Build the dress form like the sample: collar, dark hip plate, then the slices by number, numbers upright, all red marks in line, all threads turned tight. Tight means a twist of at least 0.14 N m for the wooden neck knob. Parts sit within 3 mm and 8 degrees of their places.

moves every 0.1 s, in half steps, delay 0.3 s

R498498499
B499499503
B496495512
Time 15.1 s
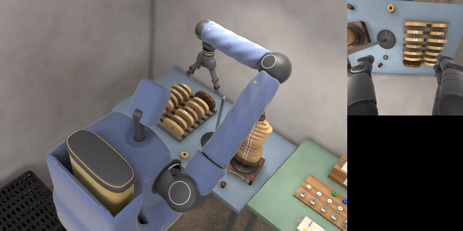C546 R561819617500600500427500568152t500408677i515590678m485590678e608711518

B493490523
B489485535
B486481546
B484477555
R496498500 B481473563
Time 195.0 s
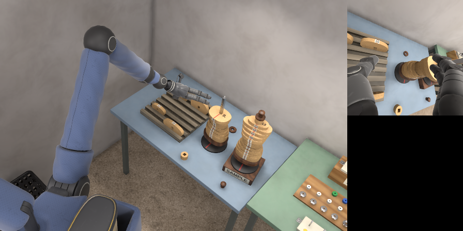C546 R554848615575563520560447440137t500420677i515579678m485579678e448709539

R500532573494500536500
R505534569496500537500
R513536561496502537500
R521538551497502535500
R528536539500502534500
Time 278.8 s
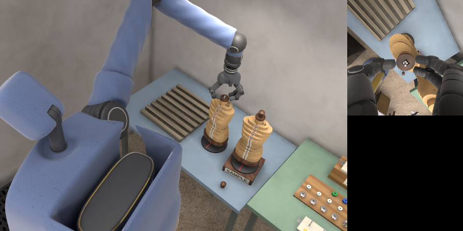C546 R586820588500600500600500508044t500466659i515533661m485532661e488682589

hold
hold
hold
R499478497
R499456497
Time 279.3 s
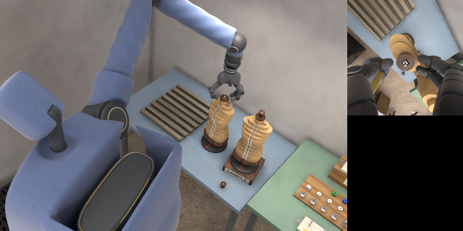C546 R586820588500600500600500508055t500460664i515538665m485538665e488682589

R500438496
R498440489500502500500
R491472462504504500500
R483510433506506500500
R479540417508508501500
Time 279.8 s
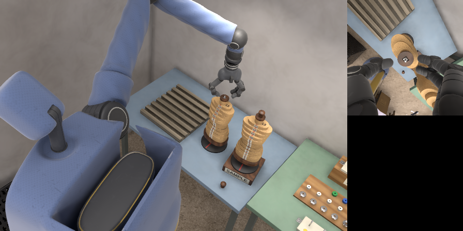C546 R586812588500600500600500508055t500460664i515538665m485538665e486679588

R475554415510508502500
R473564414511508504500e540538507
R474566417510510506500
R477570420509510505500
R482572424509510505500
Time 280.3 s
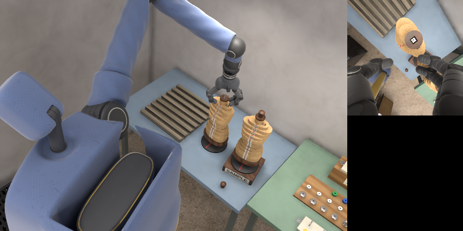C546 R582816572500600507600500502055t500460664i515538665m485538665e487678588

R490576427507510505500
R498578428503510503500
R503582432501508503500
R508584436499508502500
R515584439497508501500
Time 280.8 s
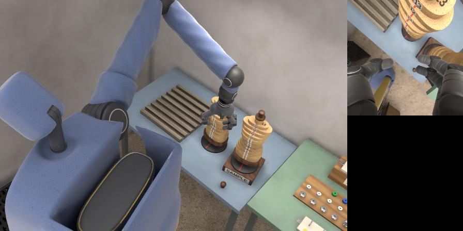C546 R576835552497599515600504493055t500460664i515538665m485538665e502692589

R521582442496508500500
R524582443494506500500
R526582444493506497500
R529582447491506496500
R531582448489506496500
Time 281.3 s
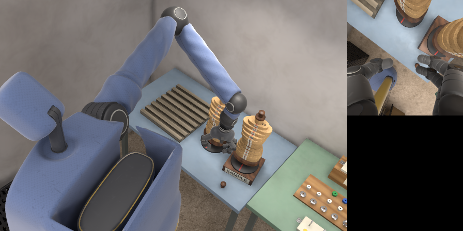C546 R579858536496599514599506485055t500460664i515538665m485538665e517715588

R532582450489506496500
R533576453489504496500
R527560463491504496500
R518542475493502495500
R508520486
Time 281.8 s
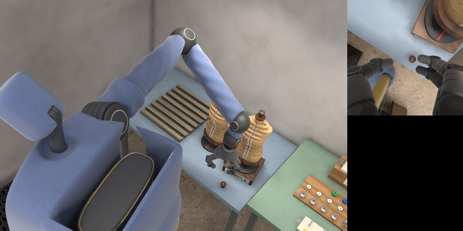C546 R588881522498600505598503480055t500460664i515538665m485538665e527737584

R500504494499500497500
hold
hold
R498496499
hold
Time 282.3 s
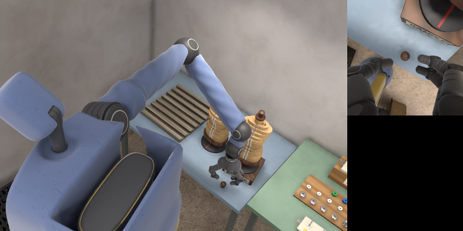C546 R592891516500600500598500478055t500460664i515538665m485538665e530746582

R498496499
R496496500
hold
R498496499
hold
hold
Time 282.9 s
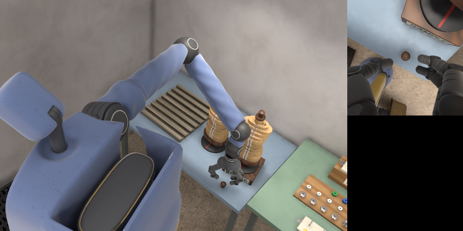C546 R592891516500600500598500478055t500460664i515538665m485538665e530745582

R498514499t500506495i500495495m500495495
R500532500
R500544500i500496496m500496496
R500544500i500497499m500497499
R498540499500500500500i500497500m500497500
R498532499t500501500
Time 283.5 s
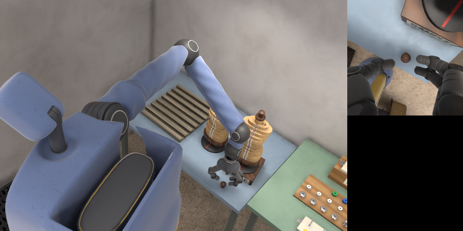C546 R592896516500600500598500478045t500466660i515533661m485533661e531747582

R498518499t500502500
R498504499t500502500
hold
hold
R498496499500502500500t500504500i500495500m500496500
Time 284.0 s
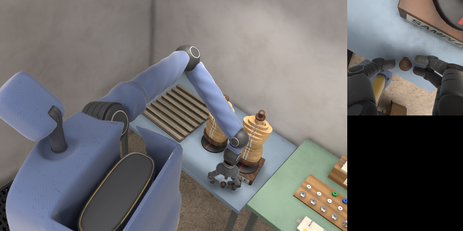C546 R593904516500600500598500478040t500467659i515530661m485530660e532754580

R499496497500504500500t500512500i500487500m500488500
R499498497500502500500m500488500
R496498499500498500500t500509500i500494500m500493500
Rt500495500i500499499
R498498499t500499497i500495497m500496497
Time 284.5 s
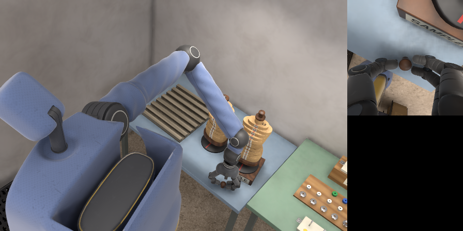C546 R593904516500600500597500476025t500475659i515522661m485523660e532754580

Rt500505495i500491495m500492495
Rt500511493i500490495m500491495
Rt500510495i500492497m500493497
R498494499t500512496i500490497m500491498
R498480499t500511496m500491497
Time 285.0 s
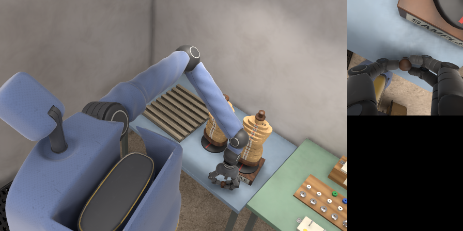C546 R592904516500600500597500477018t500476657i515517659m485517658e532754580

R498462499t500511496i500489496m500490497
R496440500500498500500m500490496
R492422503498494499500t500510496m500491496
R480410518494484498500t500509496i500490496
R467408534492476499500i500491496m500492496
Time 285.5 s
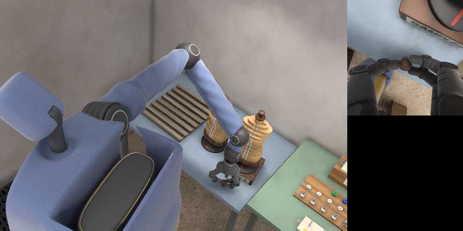C546 R592899516500600500597500477017t500478657i515517660m485517660e532751580

R462408543492472499500t500508497
R461408545494472498500m500493497
R464408548500472500500i500492496e453388512
R468408550503474503500e457400505
R473410552507474505500
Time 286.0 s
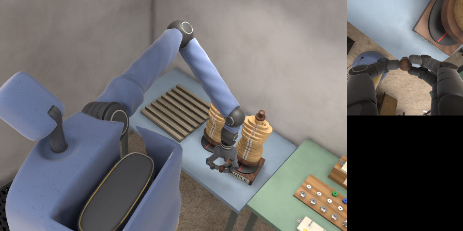C546 R586876523502600496600498496017t500477658i515517661m485517660e523728587

R477410553511476504500
R483412555513478505500
R486412557515480506500
R493414562515480506500
R497416563514480508500
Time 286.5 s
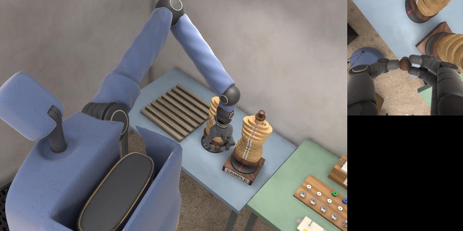C546 R578853538501600502598498519017t500477658i515517661m485517660e510702588

R502418565512482507500
R509420566511482504500
R512420569507482503500
R518420569504482501500
R522422571498482499500
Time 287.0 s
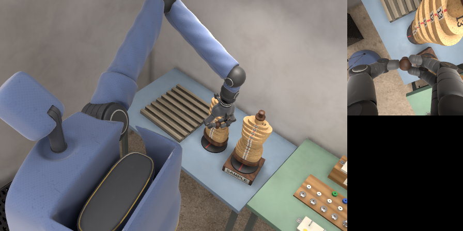C546 R577831555495599513593500536017t500477658i515517661m485517660e502687587

R526424572493482495500
R527426573488482491500
R527430568485482490500
R524444554485484490500
R517460539488490491500
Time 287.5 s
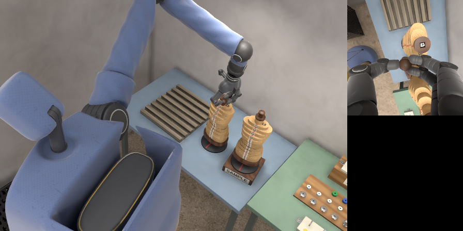C546 R583810575494599511585499552017t500477658i515517661m485517660e493677585

R510480519493496495500
hold
R501498496
hold
hold
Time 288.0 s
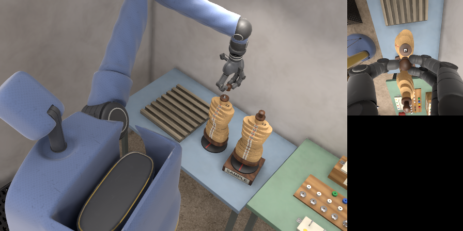C546 R588800586500600499580500560017t500477658i515517661m485517660e485673586

hold
R500498496
R502498494
R502498494
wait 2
R497510501
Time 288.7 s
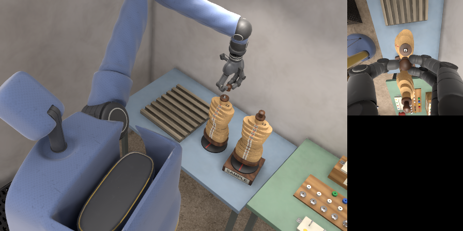C546 R588800586500600500580500560017t500477658i515517661m485517660e485673586

R493522506502498501500
R490534509
R492538510
R496534505
R497524501
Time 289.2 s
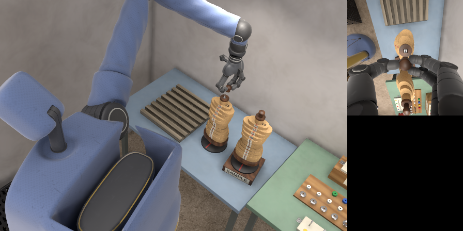C546 R588803586500600500580500560017t500477658i515517661m485517660e485674586

R499512497
hold
hold
hold
R499500497
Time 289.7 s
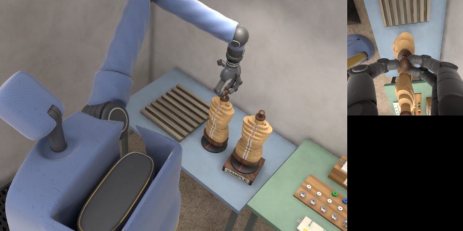C546 R587811588500600500579500561017t500477658i515517661m485517660e487677587

R499506497
R499508497
R501508498
R501508496
R500508496
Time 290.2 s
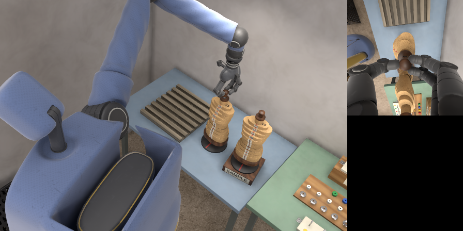C546 R586812588500600500579500561017t500477658i515517661m485517660e487677587

R499504497
hold
hold
R501502496500516500500t500511495i500489495m500491496
R501502496500536500500t500512495
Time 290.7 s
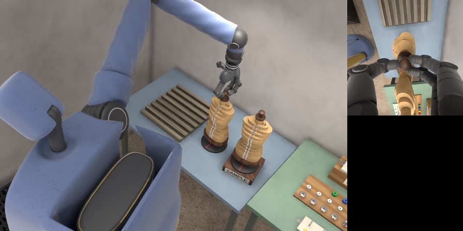C546 R586814588500600500579500561017t500477658i515517660m485516660e487678588

R500502496500562500500
R500502496500586500500m500491496
R501502496502598501500e522482487
R501500496502602501500
R501500496499604502500
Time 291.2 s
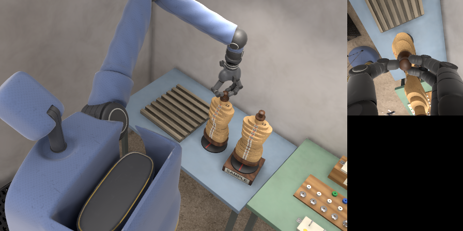C546 R586814588500600500595500532016t500477658i515516660m485516659e488676586

R500500496499604502500
R500500496500604500500
R501500496500606500500
R501500496500606500500e530480479
R501500496500606500500
